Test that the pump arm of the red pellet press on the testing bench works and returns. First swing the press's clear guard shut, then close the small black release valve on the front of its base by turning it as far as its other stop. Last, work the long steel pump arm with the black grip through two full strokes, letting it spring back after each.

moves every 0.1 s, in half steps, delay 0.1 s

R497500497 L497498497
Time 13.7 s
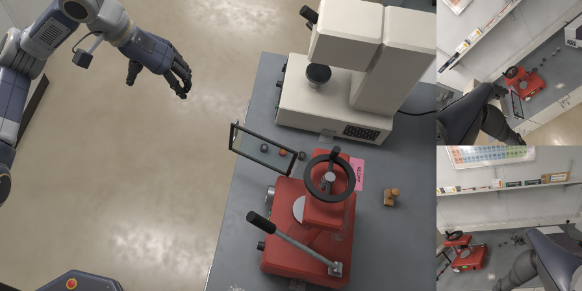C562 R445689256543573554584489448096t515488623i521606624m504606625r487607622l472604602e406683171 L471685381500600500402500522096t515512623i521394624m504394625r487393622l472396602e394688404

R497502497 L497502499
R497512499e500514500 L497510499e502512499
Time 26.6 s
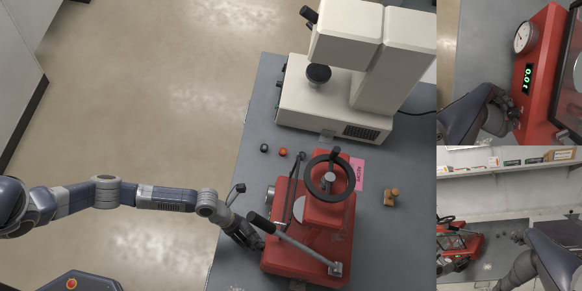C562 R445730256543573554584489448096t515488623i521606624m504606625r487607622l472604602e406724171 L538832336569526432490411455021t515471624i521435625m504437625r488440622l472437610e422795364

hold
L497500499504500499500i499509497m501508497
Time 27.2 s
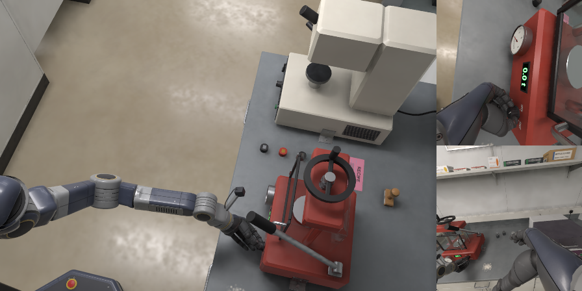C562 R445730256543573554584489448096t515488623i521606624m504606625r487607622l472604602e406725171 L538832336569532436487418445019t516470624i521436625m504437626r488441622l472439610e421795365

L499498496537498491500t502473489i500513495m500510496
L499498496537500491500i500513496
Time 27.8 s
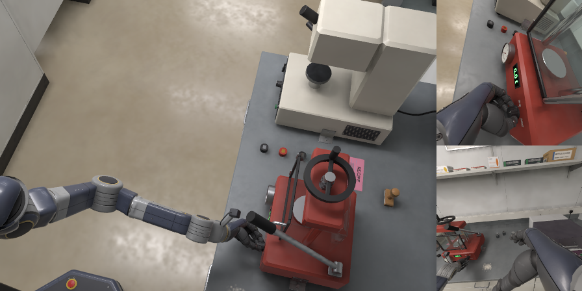C562 R445730256543573554584489448096t515488623i521606624m504606625r487607622l472604602e406725171 L538832336573549453481448417018t516469624i521435625m503437626r488441622l472439610e421796363

L499500496537498491500
L499500496537500491500e511500488
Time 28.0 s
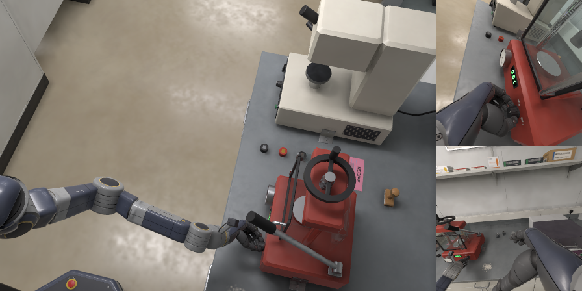C562 R445730256543573554584489448096t515488623i521606624m504606625r487607622l472604602e406725171 L538832335575553460480461410018t516469624i521435625m503437626r488441622l472439610e422796362

L499500496537500493500
L499500496537500493500
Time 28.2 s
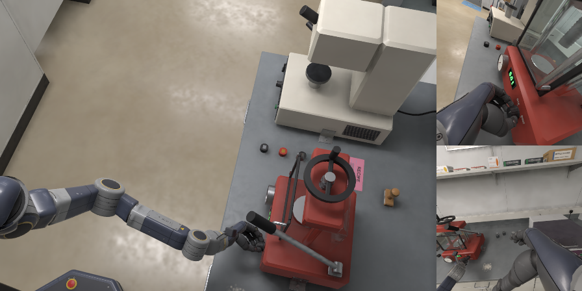C562 R445730256543573554584489448096t515488623i521606624m504606625r487607622l472604602e406725171 L538832335577555468478475406018t516469624i521435625m503437626r488441622l472439610e423796361

L499502496537498491500
L499502498539498490500t500474490i499514495
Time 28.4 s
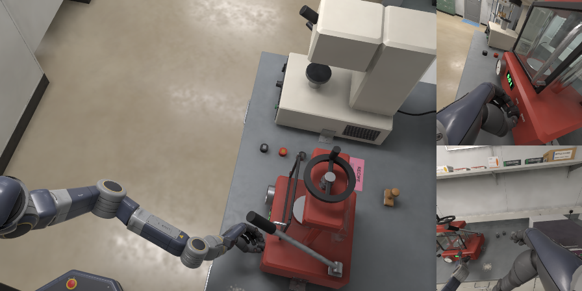C562 R445730256543573554584489448096t515488623i521606624m504606625r487607622l472604602e406725171 L538832335578557475478489403018t516469624i521435625m503437626r488441622l472439610e424796359

L499502498539500492500e519492486
L499502498537500493500
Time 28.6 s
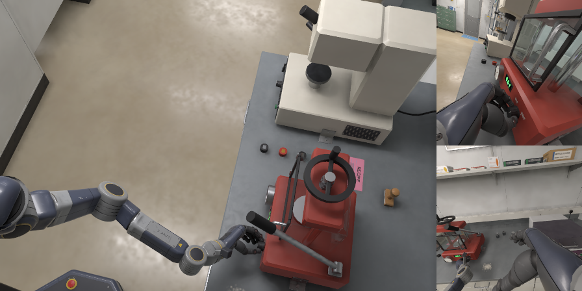C562 R445730256543573554584489448096t515488623i521606624m504606625r487607622l472604602e406725171 L538832335581557484478504403018t516469624i521435625m503437626r488441622l472439610e425797357

L499502498537498493500
L499502498537498491500
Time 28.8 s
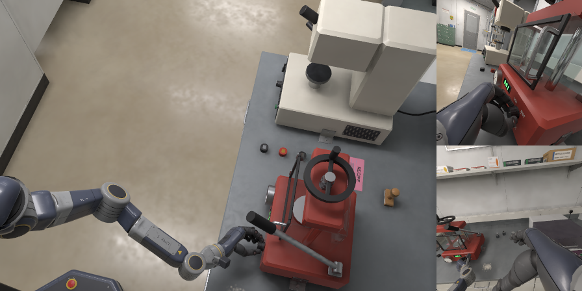C562 R445730256543573554584489448096t515488623i521606624m504606625r487607622l472604602e406724171 L538832335582556491478518404018t515469624i521436625m503437626r488441622l472439610e426796356

L499502498537500491500
L499504498537500493500
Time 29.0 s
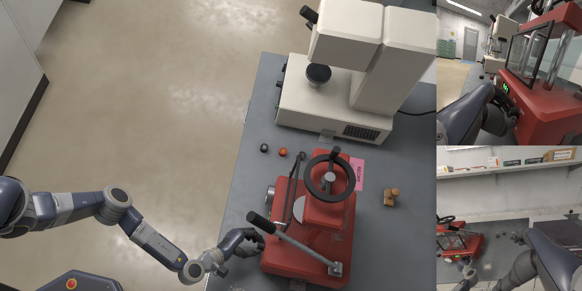C562 R445730256543573554584489448096t515488623i521606624m504606625r487607622l472604602e406724171 L538832334584554499479531407018t515469624i521436625m503437626r488441622l472439610e428796354

L499504498537498493500
L500502500533498492500
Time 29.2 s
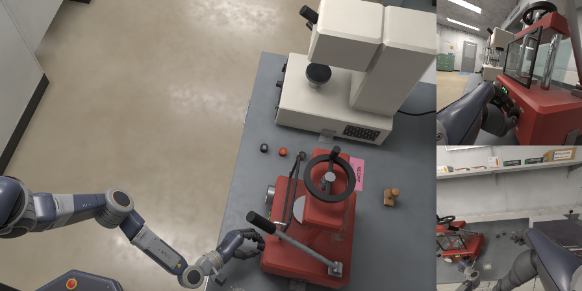C562 R445730256543573554584489448096t515488623i521606624m504606625r487607622l472604602e406724171 L538832334586551507480545413018t515469624i521435625m503437626r488441622l472439610e429795352

L500502500527500494500
L501502502520500496500
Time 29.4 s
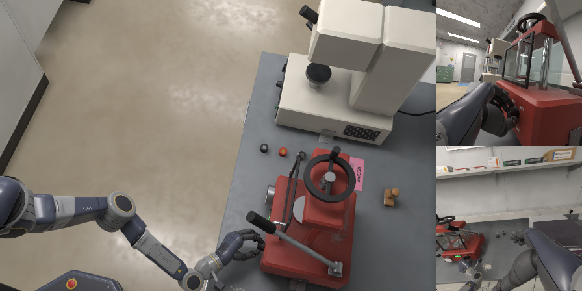C562 R445730256543573554584489448096t515488623i521606624m504606625r487607622l472604602e406724171 L537832334587547513482555418018t515469624i520435625m503437626r488441622l472439610e431795349

hold
L501498504t499476491m502511495
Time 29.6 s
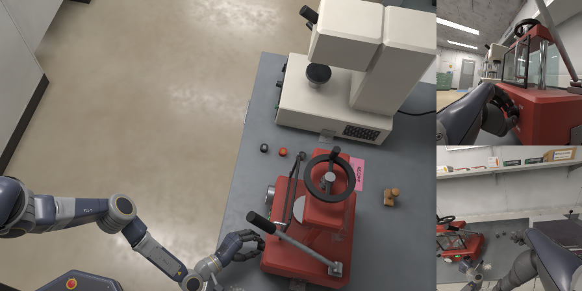C562 R445730256543573554584489448096t515488623i521606624m504606625r487607622l472604602e406724171 L537832334588546515482560422018t516468624i520435625m503437626r488441622l472439610e431795348

hold
hold
L491496505t499487496i500508498m500506498e502496508
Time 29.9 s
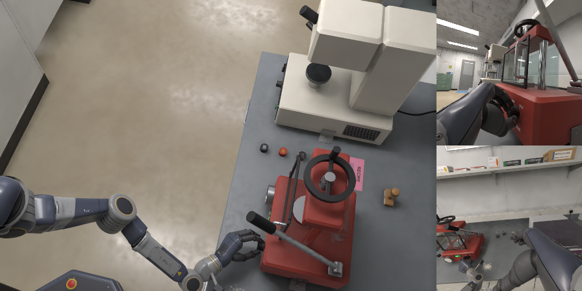C562 R445730256543573554584489448096t515488623i521606624m504606625r487607622l472604602e406724171 L537832334588546515482560422018t516469624i520435625m504437626r488441622l472439610e431795347

L481494508t499500500i499500500m499500500e495500516
L466490511t499501500i500498500m499499500r500498500l500498500e477510528
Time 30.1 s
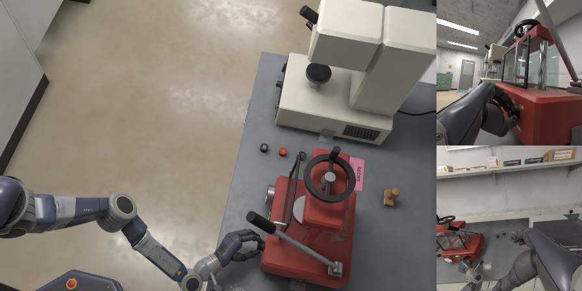C562 R446730256543573554584489448096t515488623i521606624m504606625r487607622l472604602e406725171 L537832334588546515482560422018t517469624i521435625m504436626r488441622l472439610e432795348

L449480512501498502500t499503500i500496500m500497500r500497500l500497500
L447460506500498508500t500505500i500495500m500494500r500495500l500495500
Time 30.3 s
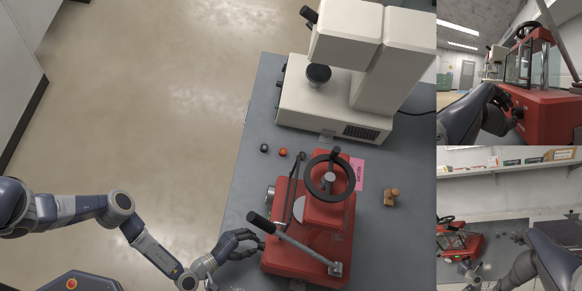C562 R446730256543573554584489448096t515488623i521606624m504606625r487607622l472604602e406724171 L533831335587546516482560422019t516469624i520434625m503436626r488440622l472438610e429796351

L455438495498500513500t500513500i500487500m500487499r500485500l501486500
L462418487498500520500t499520500i500480500m500481499r500479500l499479500e483494534
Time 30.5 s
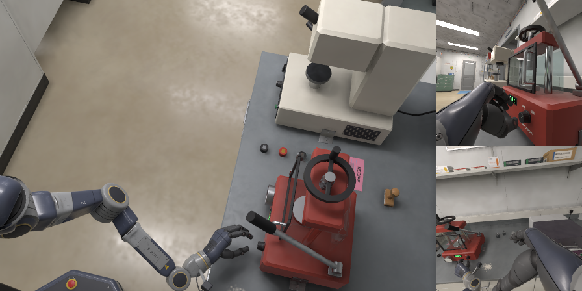C562 R445730256543573554585489448096t515488623i521606624m504606625r487607622l472604602e406724171 L527826335585549516480559422027t516473624i520430625m503432626r488437622l472435610e425797356

L469402480499500523500t499525500i501475500m501481500r500474500l497473497e503484524
L471396475498500526500t499521500m501481499r500481500l500480496e519480513
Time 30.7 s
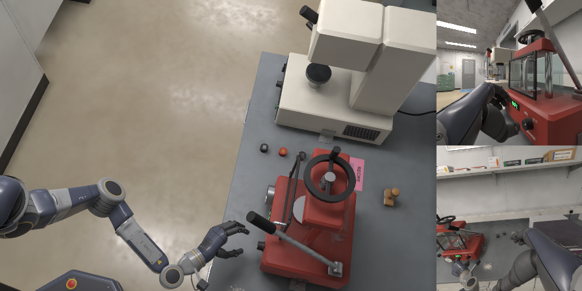C562 R445730256543573554585489448096t515488623i521606624m504606625r487607622l472604602e406724171 L523817334581556515476557421054t515486624i520416625m503419626r488421622l472419610e422797360

L471394475498498526500t500512500i500492500m501488500r500486499e530476503
L469394476498500526500i500499500e542468495
